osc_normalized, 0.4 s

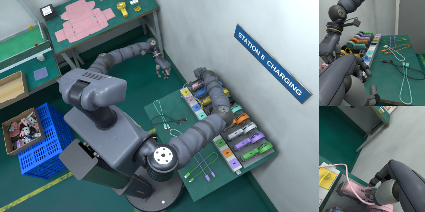R 645 24 103, 11 0 -99, 47 88 5, 0, tips 15 37 125, 16 53 126, 7 45 62, -10 42 56, -22 41 51. L 492 193 155, -48 -24 -84, -13 97 -20, 11, tips 17 -29 106, 17 -66 108, 6 -44 74, -10 -40 66, -22 -39 60. Base. Camera 19 -386 1224, 26 39 -88, 65 -75 -14

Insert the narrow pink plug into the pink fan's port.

[0.004, 0.003, -0.019, 0.000, 0.000, 0.000, 1.00, 0.000, 0.000, 0.000, 0.000, 0.000, 0.000, 0.000, 0.000, 0.000, 0.000, 0.000, 0.000, 0.000, 0.000, 0.000, 0.000, 0.000, 0.000, 0.000, 0.000, 0.000, 0.77, 0.000, 0.000, 0.000, 0.000, 0.000, 0.000, 0.000, 0.000, 0.000, 0.000, 0.000, 0.000, 0.000, 0.000, 0.000, 0.000, 0.000, 0.000]
